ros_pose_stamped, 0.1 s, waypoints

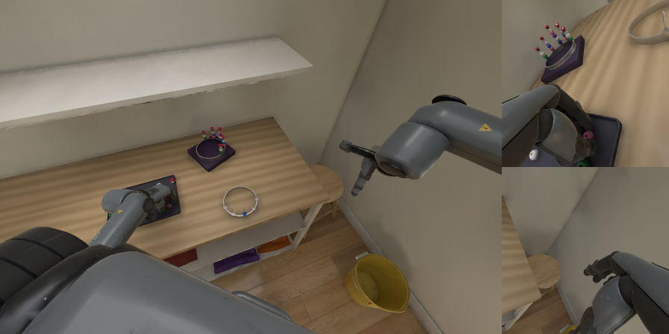R 520 -145 1073, 0 0 -100, 96 -28 0, 96, tips 17 -13 122, 29 106 123, 6 107 125, -18 107 121. L 342 465 801, 0 0 -100, -100 1 0, 10, tips 16 -33 124, 25 -59 125, 6 -59 125, -13 -40 66. Camera 121 27 1500, 58 23 -78, 36 -93 0
right_pose: {position: {x: 0.5199, y: -0.1447, z: 1.0733}, orientation: {x: -0.799, y: -0.601, z: -0.001, w: 0.001}}
right_gripper: {position: 0.0960}
right_thumb: {thumb_x: 0.0169, thumb_y: -0.0127, thumb_z: 0.1219}
right_index: {index_x: 0.0291, index_y: 0.1060, index_z: 0.1235}
right_middle: {middle_x: 0.0056, middle_y: 0.1070, middle_z: 0.1246}
right_ring: {ring_x: -0.0180, ring_y: 0.1068, ring_z: 0.1211}
left_pose: {position: {x: 0.3422, y: 0.4651, z: 0.8007}, orientation: {x: -0.704, y: 0.710, z: 0.001, w: 0.003}}
left_gripper: {position: 0.0097}
left_thumb: {thumb_x: 0.0164, thumb_y: -0.0326, thumb_z: 0.1238}
left_index: {index_x: 0.0246, index_y: -0.0590, index_z: 0.1254}
left_middle: {middle_x: 0.0056, middle_y: -0.0586, middle_z: 0.1247}
left_ring: {ring_x: -0.0131, ring_y: -0.0404, ring_z: 0.0665}

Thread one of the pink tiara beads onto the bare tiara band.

right_pose: {position: {x: 0.5204, y: -0.1439, z: 1.0738}, orientation: {x: -0.797, y: -0.604, z: 0.001, w: 0.002}}
left_pose: {position: {x: 0.3398, y: 0.4661, z: 0.8012}, orientation: {x: -0.703, y: 0.711, z: 0.003, w: 0.001}}
left_gripper: {position: 0.0000}
left_thumb: {thumb_x: 0.0175, thumb_y: -0.0386, thumb_z: 0.1222}
left_index: {index_x: 0.0246, index_y: -0.0555, index_z: 0.1239}
left_middle: {middle_x: 0.0056, middle_y: -0.0565, middle_z: 0.1242}
left_ring: {ring_x: -0.0131, ring_y: -0.0403, ring_z: 0.0638}
